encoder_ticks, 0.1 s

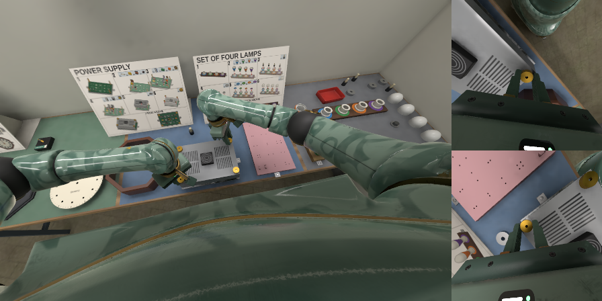R joints 53 10 -71 75 99 -136 -134, 427 -94 76, -14 -28 -95, -90 44 0, 24. L joints 61 36 -99 120 83 -98 152, 294 121 74, 0 1 -100, -54 84 1, 24. Torso joints 425. Base. Camera 101 -13 630, 44 -9 -89, -21 -98 0
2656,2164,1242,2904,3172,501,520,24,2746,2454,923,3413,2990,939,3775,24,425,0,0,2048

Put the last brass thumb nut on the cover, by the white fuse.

2654,2164,1241,2904,3169,503,518,39,2745,2453,923,3411,2989,940,3774,13,425,0,0,2048
